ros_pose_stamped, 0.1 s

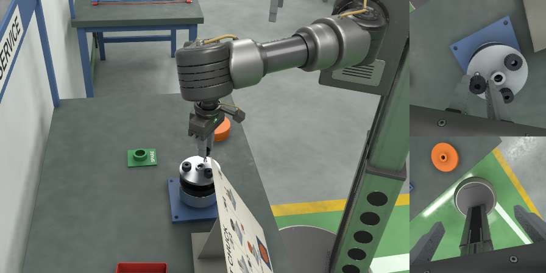R 299 -101 410, 0 0 -100, 0 -100 0, 110. L 388 314 160, 0 0 -100, 24 97 0, 25. Base. Camera 130 1256 957, 21 -76 -61, -96 -29 3
right_pose: {position: {x: 0.2993, y: -0.1010, z: 0.4103}, orientation: {x: -1.000, y: 0.000, z: 0.000, w: 0.000}}
right_gripper: {position: 0.1100}
left_pose: {position: {x: 0.3882, y: 0.3138, z: 0.1603}, orientation: {x: 0.119, y: 0.993, z: 0.000, w: 0.002}}
left_gripper: {position: 0.0246}
base: {forward: 0.0000, left: 0.0000, turn_left: 0.000}

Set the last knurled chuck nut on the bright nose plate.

right_pose: {position: {x: 0.2998, y: -0.1008, z: 0.4102}, orientation: {x: -1.000, y: 0.000, z: 0.000, w: 0.000}}
left_pose: {position: {x: 0.3882, y: 0.3135, z: 0.1571}, orientation: {x: 0.119, y: 0.993, z: -0.001, w: 0.002}}
left_gripper: {position: 0.0000}
